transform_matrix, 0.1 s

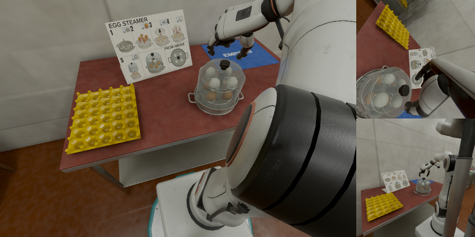R 488 -189 253, 40 -24 -88, 52 86 0, 54, tips 21 15 176, 22 118 178, 9 62 105, -14 56 93, -31 57 83. Base. Camera 12 136 566, 58 -16 -80, -27 -96 0
matrix: -0.757 0.517 0.401 0.488 0.458 0.856 -0.240 -0.189 -0.467 0.002 -0.884 0.253; gripper: 0.054; thumb: 0.021 0.015 0.176; index: 0.022 0.118 0.178; middle: 0.009 0.062 0.105; ring: -0.014 0.056 0.093; little: -0.031 0.057 0.083
base: 0.000 0.000 0.000

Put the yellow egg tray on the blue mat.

matrix: -0.736 0.554 0.390 0.500 0.490 0.833 -0.257 -0.162 -0.467 0.002 -0.884 0.273; gripper: 0.076; thumb: 0.021 -0.002 0.176; index: 0.022 0.135 0.178; ring: -0.014 0.057 0.094; little: -0.031 0.056 0.083
